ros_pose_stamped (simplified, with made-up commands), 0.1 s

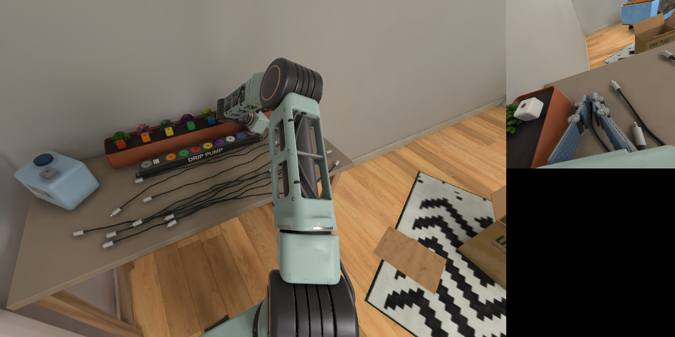R 646 -338 805, 12 -84 -54, -99 -7 -11, 9. Base. Camera -7 100 1348, 63 -30 -71, -43 -90 0
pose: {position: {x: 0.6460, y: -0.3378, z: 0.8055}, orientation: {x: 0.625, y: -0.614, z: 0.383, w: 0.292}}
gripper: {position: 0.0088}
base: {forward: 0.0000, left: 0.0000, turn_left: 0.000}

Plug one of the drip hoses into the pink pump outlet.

pose: {position: {x: 0.6461, y: -0.3378, z: 0.8055}, orientation: {x: 0.625, y: -0.614, z: 0.383, w: 0.292}}
gripper: {position: 0.0000}
base: {forward: -0.0002, left: 0.0002, turn_left: 0.000}
